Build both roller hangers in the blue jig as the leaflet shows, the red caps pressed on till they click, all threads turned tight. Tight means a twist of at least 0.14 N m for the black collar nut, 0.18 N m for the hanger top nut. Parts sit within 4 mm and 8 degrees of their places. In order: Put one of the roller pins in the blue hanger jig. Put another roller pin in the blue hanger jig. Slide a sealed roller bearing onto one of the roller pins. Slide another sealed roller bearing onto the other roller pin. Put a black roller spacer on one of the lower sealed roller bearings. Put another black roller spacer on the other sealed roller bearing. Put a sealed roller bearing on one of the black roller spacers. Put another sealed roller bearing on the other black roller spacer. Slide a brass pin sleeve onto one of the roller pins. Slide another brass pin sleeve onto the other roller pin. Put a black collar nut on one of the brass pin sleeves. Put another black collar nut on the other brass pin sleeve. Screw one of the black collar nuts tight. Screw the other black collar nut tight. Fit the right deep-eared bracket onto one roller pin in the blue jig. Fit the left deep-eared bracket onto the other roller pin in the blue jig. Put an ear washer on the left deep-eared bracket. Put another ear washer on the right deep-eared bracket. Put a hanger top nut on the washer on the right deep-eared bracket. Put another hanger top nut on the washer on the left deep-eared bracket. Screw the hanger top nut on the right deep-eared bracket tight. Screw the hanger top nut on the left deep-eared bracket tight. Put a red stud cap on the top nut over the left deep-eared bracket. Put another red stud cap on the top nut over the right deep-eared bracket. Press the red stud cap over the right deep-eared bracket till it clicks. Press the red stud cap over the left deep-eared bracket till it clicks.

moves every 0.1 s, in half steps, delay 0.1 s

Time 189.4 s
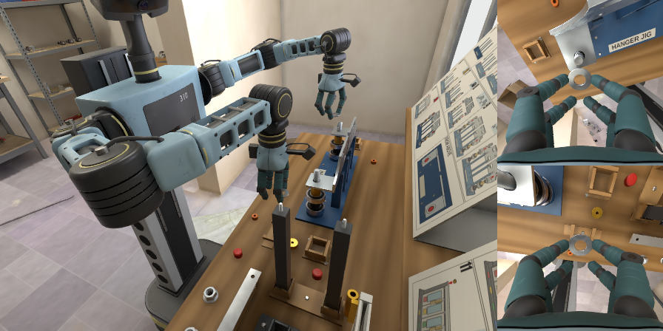C533 R506598373500600500471500404029t519478631i519524631m481520630r481481630e453545323 L561588460500600500427500432028t518522631i519477631m481487629r481513629e514549519

R576462569i500491498 Li500506499m500496501r500504501
R556474552t500504499i500493498m500501500r500499500 Lt500497500i500505499m500496501r500504501
R532486530501500496500i500494499m500502501r500498501 Lt500498500i500504499m500496501r500504501
Rt500503499i500495499m500503501r500497501 Li500505499
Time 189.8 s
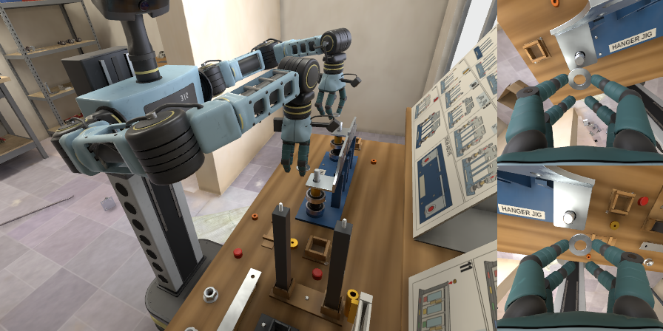C533 R521589386499600500471499404028t519478631i519523631m481516629r481485629e464542338 L561588461500600500427500432029t518522631i519477631m481485629r481515629e514549519

Rm500503501r500497501
R500498500t500502499i500496499
Rm500502500r500498500 Lt500497499
Rt500503500i500495499m500501500r500499500
